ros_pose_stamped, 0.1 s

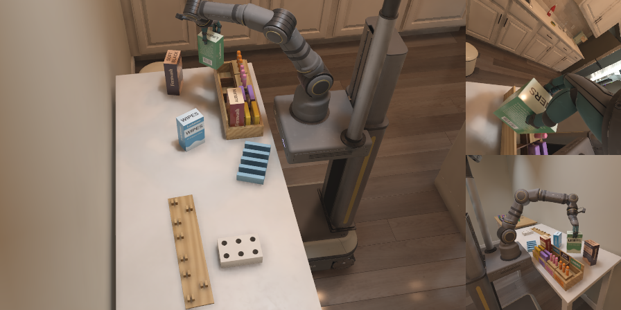R 394 -275 259, -1 0 -100, -65 -76 1, 47, tips 14 7 104, 18 66 105, 4 67 105. Base. Camera 529 1254 1373, -9 -64 -76, -99 14 1
pose: {position: {x: 0.3944, y: -0.2748, z: 0.2590}, orientation: {x: 0.938, y: -0.347, z: -0.003, w: 0.003}}
gripper: {position: 0.0467}
thumb: {thumb_x: 0.0141, thumb_y: 0.0071, thumb_z: 0.1043}
index: {index_x: 0.0180, index_y: 0.0662, index_z: 0.1052}
middle: {middle_x: 0.0039, middle_y: 0.0667, middle_z: 0.1050}
base: {forward: 0.0000, left: 0.0000, turn_left: 0.000}

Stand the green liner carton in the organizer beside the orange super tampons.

pose: {position: {x: 0.3792, y: -0.2867, z: 0.2583}, orientation: {x: 0.894, y: -0.447, z: -0.003, w: 0.003}}
gripper: {position: 0.0319}
thumb: {thumb_x: 0.0149, thumb_y: 0.0190, thumb_z: 0.1034}
index: {index_x: 0.0177, index_y: 0.0580, index_z: 0.1042}
middle: {middle_x: 0.0039, middle_y: 0.0629, middle_z: 0.1042}
base: {forward: 0.0000, left: 0.0001, turn_left: 0.000}
